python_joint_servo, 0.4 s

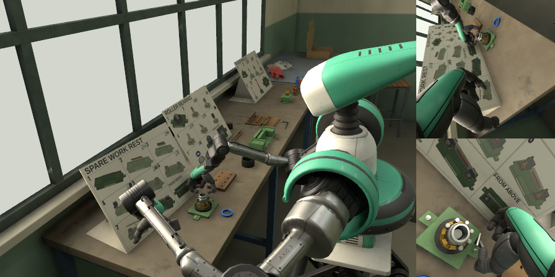R joints 38 22 -35 105 23 -95 34, 507 -99 30, -18 -1 -98, 98 9 -18, 22, tips 16 21 107, 17 73 107, 6 43 75, -10 41 66, -22 39 60. L joints 52 74 -41 107 103 -66 -73, 496 283 147, 42 6 -91, -2 100 6, 39, tips 15 -10 125, 15 -83 126, 6 -44 74, -10 -40 66, -22 -39 59. Torso joints 274. Base. Camera -14 896 782, 40 -81 -42, -90 -43 -3
right.servo_j([0.660, 0.381, -0.612, 1.829, 0.404, -1.654, 0.589])
right.gripper.move(0.022)
right.move_thumb(0.016, 0.021, 0.107)
right.move_index(0.017, 0.073, 0.107)
right.move_middle(0.006, 0.043, 0.075)
right.move_ring(-0.010, 0.041, 0.066)
right.move_little(-0.022, 0.039, 0.060)
left.servo_j([0.915, 1.288, -0.710, 1.863, 1.794, -1.146, -1.282])
left.gripper.move(0.039)
left.move_thumb(0.015, -0.010, 0.125)
left.move_index(0.015, -0.083, 0.126)
left.move_middle(0.006, -0.044, 0.074)
left.move_ring(-0.010, -0.040, 0.066)
left.move_little(-0.022, -0.039, 0.059)
torso.move(0.274)
base.move(0.000, 0.000, 0.000)

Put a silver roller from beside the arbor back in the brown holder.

right.servo_j([0.619, 0.388, -0.624, 1.820, 0.376, -1.596, 0.599])
right.move_thumb(0.017, 0.021, 0.107)
right.move_little(-0.021, 0.039, 0.060)
left.move_index(0.015, -0.084, 0.126)
left.move_little(-0.021, -0.040, 0.059)
